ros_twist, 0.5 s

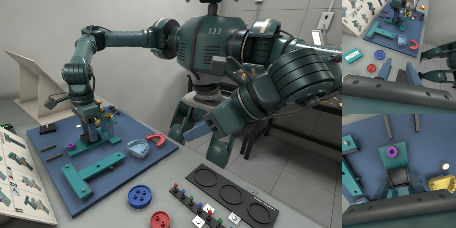R 518 -174 904, 0 0 -100, -13 -99 0, 51. L 461 197 1041, 0 -71 -71, -100 0 0, 41. Base. Camera 759 342 1249, -72 -52 -46, -60 80 3

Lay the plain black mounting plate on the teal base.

right_twist: {linear: {x: 0.001, y: -0.001, z: -0.014}, angular: {x: 0.00, y: 0.00, z: 0.00}}
right_gripper: {position: 0.041}
left_twist: {linear: {x: 0.000, y: 0.000, z: 0.000}, angular: {x: 0.00, y: 0.00, z: 0.00}}
left_gripper: {position: 0.041}
cmd_vel: {linear: {x: 0.000, y: 0.000}, angular: {z: 0.000}}
